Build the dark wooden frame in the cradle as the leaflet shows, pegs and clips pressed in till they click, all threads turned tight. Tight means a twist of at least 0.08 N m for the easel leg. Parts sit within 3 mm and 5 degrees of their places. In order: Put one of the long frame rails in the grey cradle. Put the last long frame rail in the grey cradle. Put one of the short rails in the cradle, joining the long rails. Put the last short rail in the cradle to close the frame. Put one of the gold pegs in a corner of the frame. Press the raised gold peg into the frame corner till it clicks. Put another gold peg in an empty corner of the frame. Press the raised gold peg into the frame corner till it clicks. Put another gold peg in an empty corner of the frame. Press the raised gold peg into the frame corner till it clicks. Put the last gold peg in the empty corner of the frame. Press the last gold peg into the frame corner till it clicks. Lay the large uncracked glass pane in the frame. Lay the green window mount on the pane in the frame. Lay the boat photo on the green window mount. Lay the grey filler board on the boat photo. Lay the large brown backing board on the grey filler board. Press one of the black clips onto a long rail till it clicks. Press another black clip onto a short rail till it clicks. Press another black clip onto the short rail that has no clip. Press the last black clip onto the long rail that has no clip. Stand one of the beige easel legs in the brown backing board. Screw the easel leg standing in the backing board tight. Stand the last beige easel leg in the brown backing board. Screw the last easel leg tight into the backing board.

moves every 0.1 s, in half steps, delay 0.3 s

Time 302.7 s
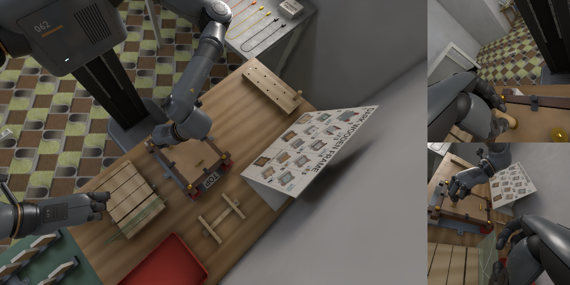C569 R427643259501600500598499522009t517528608i525564609m506544575r487540566e323588288 L465675317497600497598503483008t517466623i525442624m506441625r486457557e504622396

L500500496502578498500
L498500498502536498500
L500500500
hold
Lt500484495m500511495
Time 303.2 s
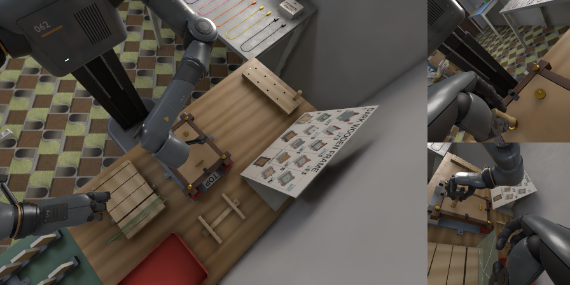C569 R427643259501600500598499522009t517528608i525564609m506544575r487540566e323588288 L465675316494600499549502413008t517466623i525442624m506441625r486457557e493620377

L500500500500498498500t500492498i500504499m500505498
L498498500500494496500t500501500i500499500m500501500
L498498500500486496500m500499500
L500498502500474496500t500501500i500498500m500498500
L500500502500448496500t500501500i500498500m500498500
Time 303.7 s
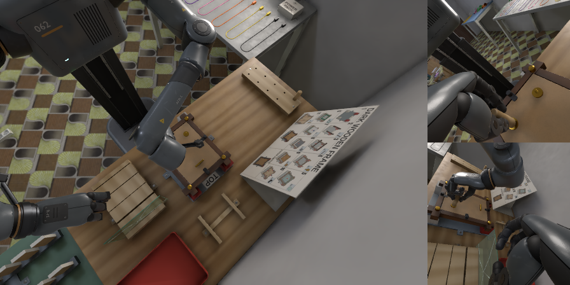C569 R427643259501600500598499522009t517528608i525564609m506544575r487540566e323588288 L465675316495600500546502411009t517466623i525442624m506441625r486457557e492620376

L500500502500420500500t500503500i500497500m500497500
L500500502500404502500t500504500i500496500m500497500
L500500502500400502500
L500500502500398502500t500501500r500501503
L500500502500398502500i500499500m500499499r500501505
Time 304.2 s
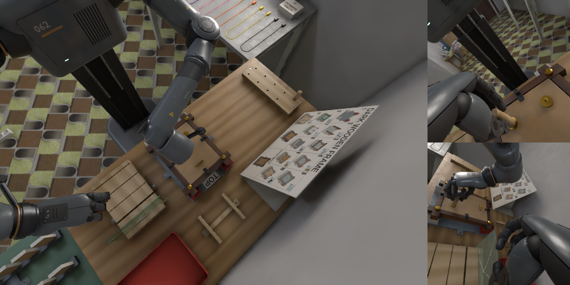C569 R427643259501600500598499522009t517528608i525564609m506544575r487540566e323588288 L464675316499600500577500436015t517469624i525438624m506438625r486457557e497622383

L498500502500398500500r500501505
L498500500498400500500i500499500r500501505
L498500500498400500500r500501505
L498500502500400502500r500501504
L496500502500400502500r500501503
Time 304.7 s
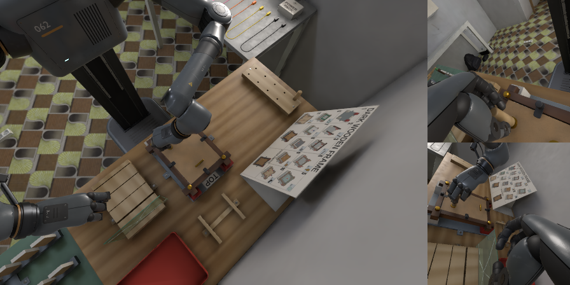C569 R427643259501600500598499522009t517528608i525564609m506544575r487540566e323588288 L465675317500600501597500526020t517472624i525435624m506435624r487458561e506626405

L494500500500400500500
L496500500500400500500
L496500498498400500500
L496500498498398498500
L496500498500398500500
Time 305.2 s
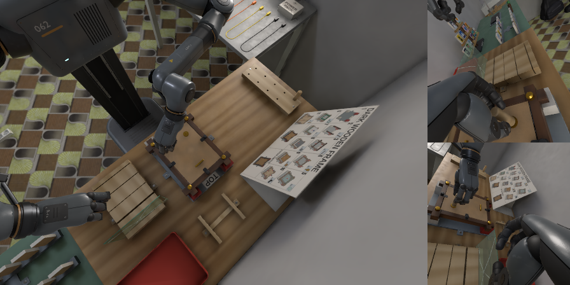C569 R427643259501600500597499522009t517528608i525564609m506544575r487540566e323588288 L464675317498600503535498594021t517472624i525434624m506435624r487460567e507630420

L498500498500398500500
L498500498500398498500
L498498500500424498500
L498498500500466498500
hold
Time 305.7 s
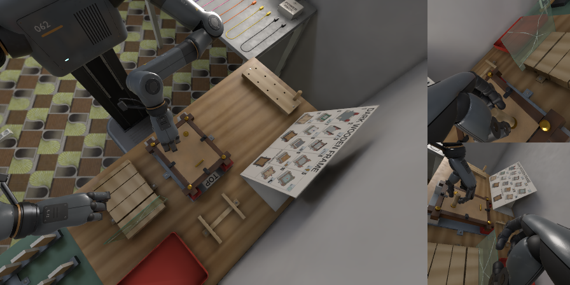C569 R427643259501600500598499522009t517528608i525564609m506544575r487540566e323588288 L464675316496600500444497583021t517472624i525434624m506435624r487460567e498645412

hold
Lt500499500
L500500500502502498500t500494500i500504500m500504500
L500500500502504496500
L500500500500508496500t500495500i500504500m500504500
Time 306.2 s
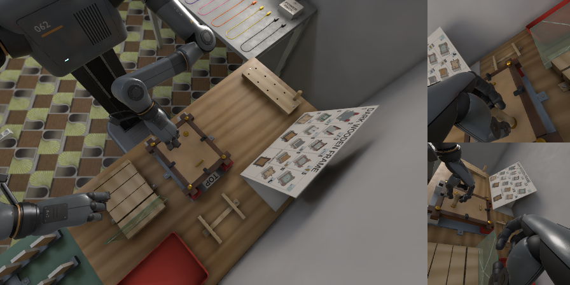C569 R427643259501600500598499522009t517528608i525564609m506544575r487540566e323588288 L464675316496600499420498559021t517472624i525434624m506435624r487460567e493650405

L502500500500512498500t500495500i500505500m500504500
L502500500502518498500t500498499i500501500m500501500
L502500500500528498500t501487496i500505498m500504498r500500498
L502502502500552500500t502477490i499509496m500509495r500500497
L502502502500580502500t503471487i499512495m500511494
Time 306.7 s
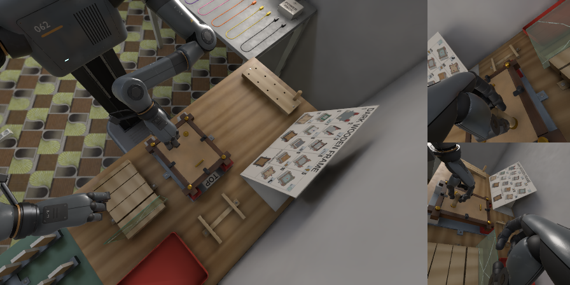C569 R427643259501600500598499522009t517528608i525564609m506544575r487540566e323588288 L464675316499600500423499564012t517467624i525438625m506439624r487460567e494649405

L502500502500594500500t503473488r500500497
L504500500500598500500i499512496m500512495r500500497
L504500500500600500500
L504500500500600500500r500500497
L504500500500598500500
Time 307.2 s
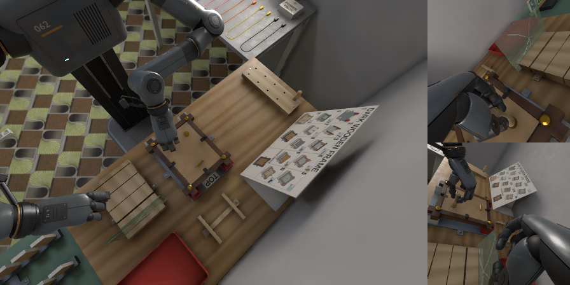C569 R427643259501600500597499522009t517528608i525564609m506544575r487540566e323588288 L464675317500600501470499595008t518464623i525440624m506439624r487460564e501642417

L504500498500600502500
L502500498500600502500t502475489r500499498
L502500498500600500500
L500500498500598500500
L500500498500600500500r500499498
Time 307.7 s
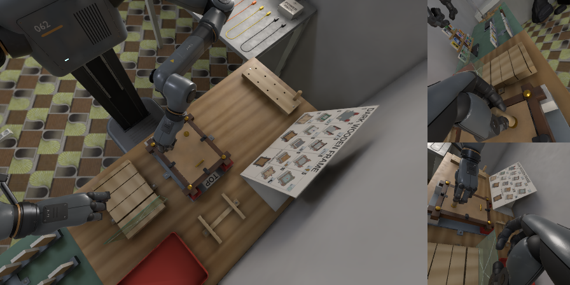C569 R427643259501600500598499522009t517528608i525564609m506544575r487540566e323588288 L464675317500600500559500580008t518464623i525439624m506439624r487460560e508626419

L500500500500600500500
L498500500500602498500
L498498500500602498500
L498498500502600498500
L498498500502600498500
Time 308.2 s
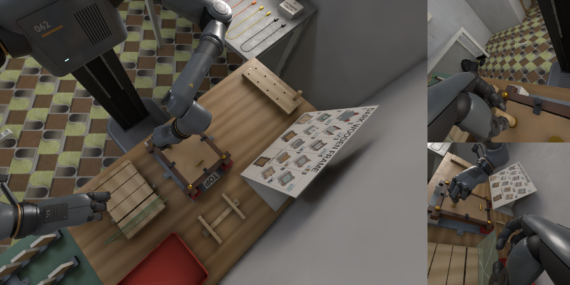C569 R427643259501600500598499522009t517528608i525564609m506544575r487540566e323588288 L465675317499600498600501500008t518464623i525439624m506439624r487458557e505624400

L500498500500600498500
L500498500500576498500
L500498500502534498500
hold
L500498500500500500500
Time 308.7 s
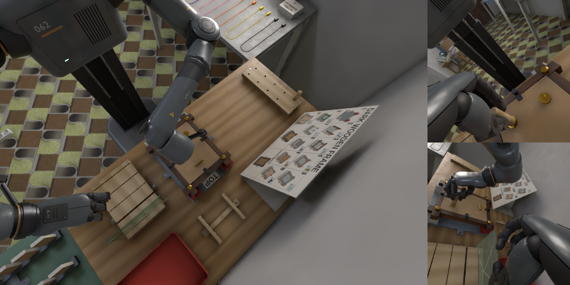C569 R427643259501600500598499522009t517528608i525564609m506544575r487540566e323588288 L465675316497600498559500419008t518464623i525439624m506439624r487458556e494622380

hold
Lt501476490r500499500
L500500502500498498500t500488496i500506498m500506497
L500498502500496498500t500501500i500499500m500500501r500501500
L500498500500486496500m500499500r500501500
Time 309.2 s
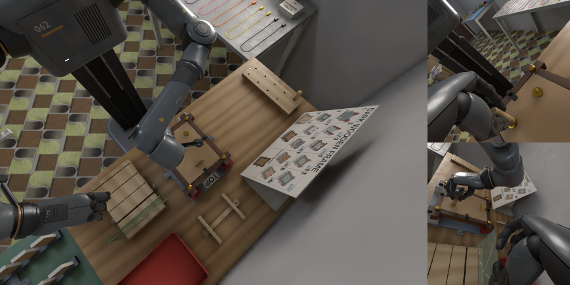C569 R427643259501600500598499522009t517528608i525564609m506544575r487540566e323588288 L465675316496600499546501411008t518464623i525439624m506439624r487458556e492621377

L498500500500472496500t500501500i500498500m500498500
L498500502500448498500t500501500i500498500m500498500
L500500502500422500500t500502500i500497500m500497500
L502500502500406502500i500497500m500497500
L500500502500400502500t500504500i500499500m500499500r500500502
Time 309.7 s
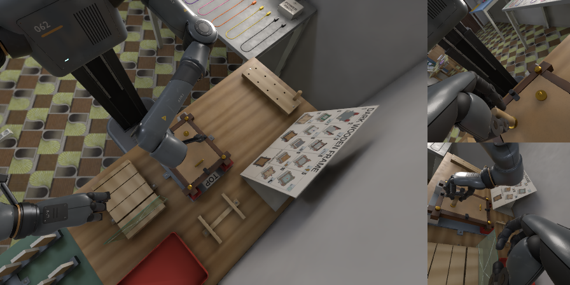C569 R427643259501600500598499522009t517528608i525564609m506544575r487540566e323588288 L464675316499600499560500420013t517467623i525437624m506437624r487458556e493621378

L500500502500398500500r500501505
L498500502498398500500t500503500r500501505
L498500500498398500500m500499500r500501506
L500500500498400500500m500499500r500501505
L500500500500400500500
